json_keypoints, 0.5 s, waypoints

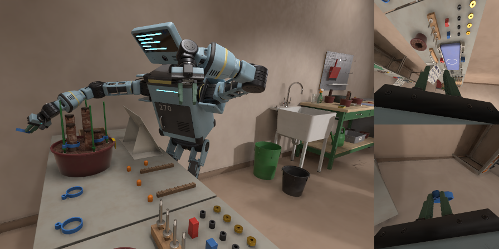R 597 -707 907, 35 -68 -65, 89 2 45, 17. L 559 372 1206, 52 37 -77, -57 82 0, 34. Base. Camera 1142 713 1301, -84 -49 -25, -51 86 4
{"right": {"points": [555.3, -626.0, 985.3, 580.4, -707.8, 899.2, 613.1, -707.0, 915.7]}, "left": {"points": [495.8, 328.3, 1298.5, 543.2, 394.3, 1206.3, 573.9, 350.2, 1206.1]}, "base": [0.0, 0.0, 0.000]}

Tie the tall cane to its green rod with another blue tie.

{"right": {"points": [583.9, -612.4, 1018.4, 654.5, -683.6, 951.8, 669.4, -676.6, 963.1]}, "left": {"points": [494.1, 329.0, 1298.9, 542.7, 395.3, 1207.4, 572.9, 350.8, 1207.0]}, "base": [0.0, 0.1, 0.000]}
